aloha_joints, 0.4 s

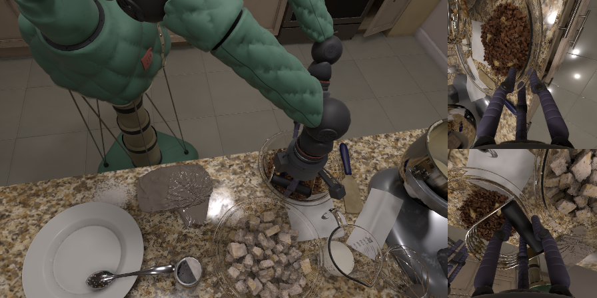R joints 9 51 27 45 151 -55 7, 683 -287 118, 3 -7 -100, -1 -100 7, 37. L joints -7 74 13 49 22 39 56, 694 -99 71, 10 -57 -82, -90 29 -31, 25. Torso joints 435. Camera 570 -606 734, -10 50 -86, 94 32 7
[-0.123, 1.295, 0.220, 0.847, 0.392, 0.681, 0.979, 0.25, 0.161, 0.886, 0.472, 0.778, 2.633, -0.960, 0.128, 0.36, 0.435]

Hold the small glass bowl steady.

[-0.125, 1.298, 0.219, 0.845, 0.384, 0.681, 0.984, 0.01, 0.160, 0.883, 0.474, 0.780, 2.632, -0.960, 0.129, 0.00, 0.435]
